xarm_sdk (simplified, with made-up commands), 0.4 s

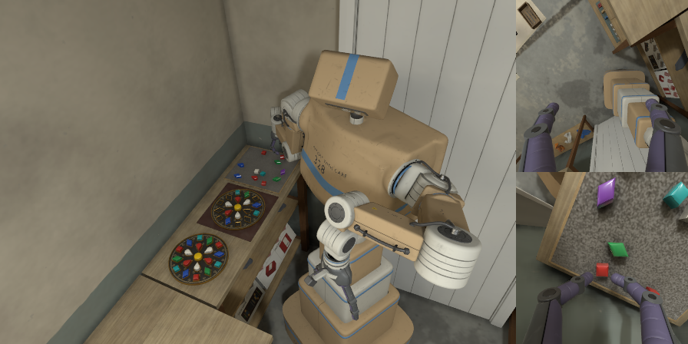R -106 -630 806, 0 0 -100, 84 -54 0, 26, tips 0 -21 146, 0 21 146. L 313 264 1110, 0 0 -100, 0 -100 0, 126, tips 0 75 146, 0 -74 147. Base. Camera 662 647 2001, -33 -68 -66, -84 52 -12
right.set_servo_cartesian([-105.6, -629.7, 806.4, -179.9, 0.1, 57.0])
right.set_gripper_position(174)
right.move_thumb(0.0, -21.3, 145.6)
right.move_index(0.0, 21.1, 146.2)
left.set_servo_cartesian([312.6, 263.7, 1110.1, 180.0, 0.1, 0.1])
left.set_gripper_position(850)
left.move_thumb(0.0, 74.6, 146.0)
left.move_index(0.0, -74.0, 146.6)
base.move(0.0, 0.0, 0.0)

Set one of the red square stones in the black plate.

right.set_servo_cartesian([-103.4, -628.2, 788.8, -179.8, 0.1, 57.5])
right.set_gripper_position(166)
right.move_thumb(0.0, -19.3, 145.6)
right.move_index(0.0, 19.1, 146.2)
left.set_servo_cartesian([312.5, 263.7, 1110.1, 179.9, 0.0, 0.1])
